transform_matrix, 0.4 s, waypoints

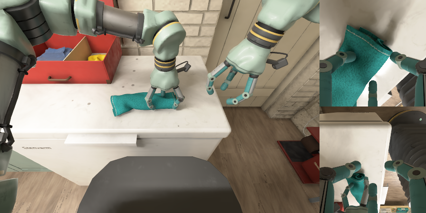R 408 -187 125, 0 21 -98, -87 49 11, 50, tips 0 -33 147, 29 17 147, -29 17 147. L 455 -16 34, 0 0 -100, -47 -88 0, 71, tips 0 44 147, 38 -22 147, -38 -22 147. Base. Head 0 48. Camera 104 -1 401, 67 0 -75, 0 -100 0
right matrix: -0.500 -0.866 -0.002 0.408 -0.847 0.488 0.209 -0.187 -0.180 0.107 -0.978 0.125; gripper: 0.050; thumb: 0.000 -0.033 0.147; index: 0.029 0.017 0.147; middle: -0.029 0.017 0.147
left matrix: 0.885 -0.466 0.001 0.455 -0.466 -0.885 0.002 -0.016 0.000 -0.003 -1.000 0.034; gripper: 0.071; thumb: 0.000 0.044 0.147; index: 0.038 -0.022 0.147; middle: -0.038 -0.022 0.147
base: 0.000 0.000 0.000
head: 0.001 0.839

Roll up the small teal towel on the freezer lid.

right matrix: -0.500 -0.866 -0.002 0.408 -0.847 0.488 0.209 -0.187 -0.180 0.106 -0.978 0.125; gripper: 0.051
left matrix: 0.885 -0.466 0.002 0.456 -0.466 -0.885 0.002 -0.016 0.000 -0.002 -1.000 0.033; gripper: 0.041; thumb: 0.000 0.029 0.143; index: 0.020 -0.011 0.142; middle: -0.021 -0.012 0.142
